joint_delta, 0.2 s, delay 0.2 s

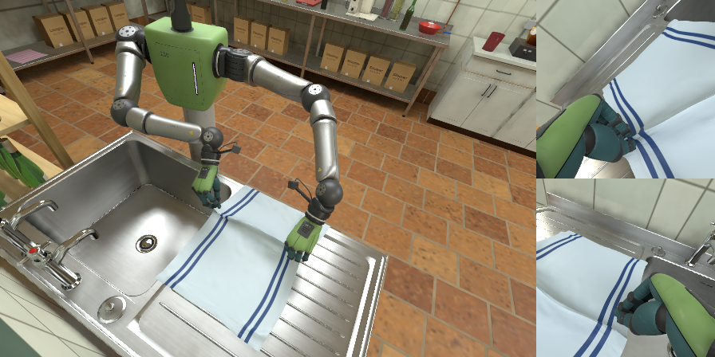R joints 70 -20 -87 69 24 -82 110, 515 300 352, 15 35 -92, 97 -22 7, 0, tips 14 43 125, 24 48 125, 5 48 125, -10 40 58, -21 40 53. L joints 99 66 -123 56 -39 43 124, 606 576 345, 3 0 -100, -92 39 -3, 0, tips 14 -35 125, 19 -48 125, 4 -47 126, -13 -47 121, -28 -49 110. Camera 980 527 1041, -68 -10 -73, -24 97 10

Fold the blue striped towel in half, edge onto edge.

R505500500503505497500500t501505499i499501500m501500499r500500504l500499504 L506501499502496505505500t503478492i501511496m499505497r500500500l501499500
